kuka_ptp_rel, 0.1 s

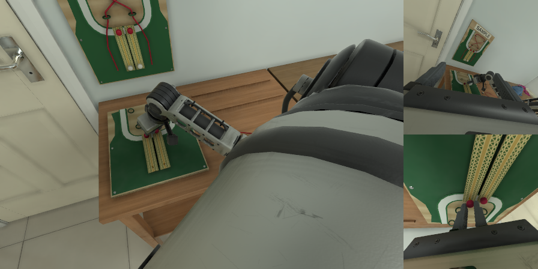R joints 6 19 -5 107 13 -85 18, 464 -290 845, 44 -7 -90, 15 99 0, 16. L joints 5 39 -6 138 -104 43 0, 398 93 1147, 55 -83 -7, -78 -54 32, 110. Torso joints 476. Base. Head -52 52. Camera 87 -59 1342, 38 -48 -79, -78 -62 0

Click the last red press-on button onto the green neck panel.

R: PTP_REL {A1 -0.16, A2 -0.07, A3 -0.05, A4 -0.63, A5 -0.09, A6 0.76, A7 -0.09}
R: GRIP(0.0)
L: PTP_REL {A1 0.07, A2 -0.03, A3 -0.07, A4 -0.04, A5 -0.06, A6 0.02, A7 0.04}
